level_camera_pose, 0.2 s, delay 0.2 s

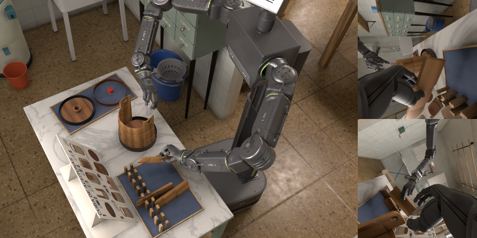R -52 1349 1023, -9 81 -58, 54 -45 -71, 38, tips 13 14 104, 20 65 105, 5 65 105, -8 34 56, -18 33 50. L 11 1447 810, -75 65 -12, 13 -3 -99, 4, tips 14 -32 103, 20 -49 105, 5 -47 105, -8 -34 48, -18 -34 44. Base. Camera 1637, 5 82 58, 100 -6 0
R487837506491581442554455429038t500500500i500500500m500500500r500500500l500500500 L503862453425565488513497401004t500500500i500500500m500500500r500500500l500500500 B500500500

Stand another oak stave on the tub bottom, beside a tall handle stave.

R498831509506572430587462468037i500499500 L513854469412538529472509404000t507458468i495525487m498523484r500499499l500499499
